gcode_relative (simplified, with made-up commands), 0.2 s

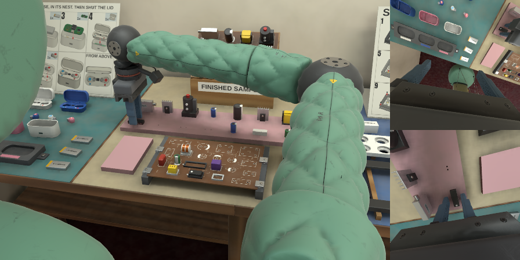R 822 79 853, 0 0 -100, -99 12 0, 28. L 680 293 1086, 0 0 -100, 0 -100 0, 110. Camera -57 -213 1350, 85 12 -52, 12 -99 -4

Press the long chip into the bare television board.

T1 G91 G1 X0.1 Y0.0 Z-2.6
